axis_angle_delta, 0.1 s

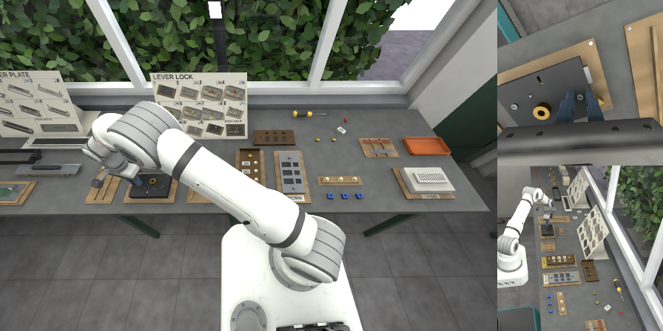R 389 578 49, 0 1 -100, 31 95 1, 18. Base. Camera -7 145 742, 54 -4 -84, -7 -100 0

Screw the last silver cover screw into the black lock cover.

position: 0.1 0.0 0.0; rotation: 0.00 0.00 1.00 29.5
base: 0.0 0.0 0.0
